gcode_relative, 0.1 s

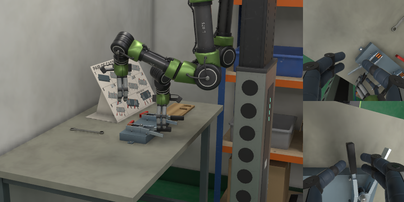R 265 66 863, -8 22 -97, -24 94 24, 27, tips 0 -23 145, 12 21 147, -12 22 146. L 379 229 1024, 0 0 -100, 55 -83 0, 32, tips 0 25 145, 12 -24 147, -12 -24 147. Base. Camera -480 1904 1549, 38 -88 -28, -92 -40 0

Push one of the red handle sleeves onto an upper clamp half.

T1 G91 G1 X12.9 Y-7.1 Z8.9 A-0.5 B-0.2 C5.6 S27.5
T2 G91 G1 X0.0 Y0.0 Z0.0 A0.0 B0.0 C0.0 S32.2
